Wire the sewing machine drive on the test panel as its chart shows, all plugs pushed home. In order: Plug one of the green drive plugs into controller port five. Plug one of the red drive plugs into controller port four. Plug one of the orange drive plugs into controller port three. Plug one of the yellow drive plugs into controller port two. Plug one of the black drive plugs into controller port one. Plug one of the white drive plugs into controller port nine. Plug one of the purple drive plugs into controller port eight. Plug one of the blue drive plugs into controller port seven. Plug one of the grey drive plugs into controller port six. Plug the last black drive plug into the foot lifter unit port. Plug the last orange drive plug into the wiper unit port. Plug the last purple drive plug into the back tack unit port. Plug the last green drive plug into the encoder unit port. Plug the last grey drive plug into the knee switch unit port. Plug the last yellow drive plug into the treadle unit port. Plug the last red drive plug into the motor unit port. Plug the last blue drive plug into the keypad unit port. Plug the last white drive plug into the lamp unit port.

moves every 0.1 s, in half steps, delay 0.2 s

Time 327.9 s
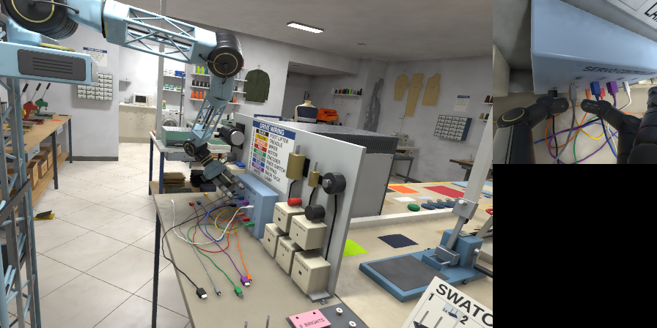C514 R496616552567573486522463410019t500478658i530624657m500520660r470625657e478475496

hold
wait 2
R500502500t500503500m500496500
R501506502t500505500m500495500
Rm500495500
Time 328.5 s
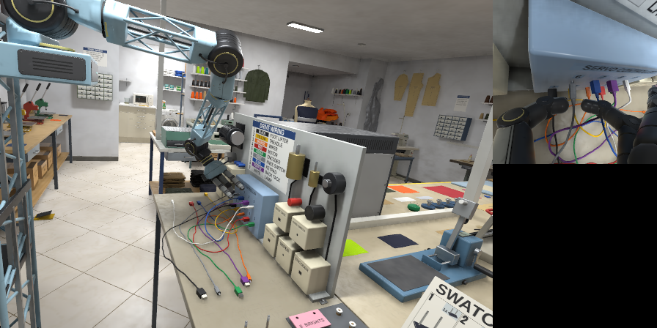C514 R496616551566574485521462410019t500478658i530624657m500520660r470625657e478474495

Rt500504500m500495500
Rt500504500m500495500
R502500499m500495500
R504498499t500504500m500495500
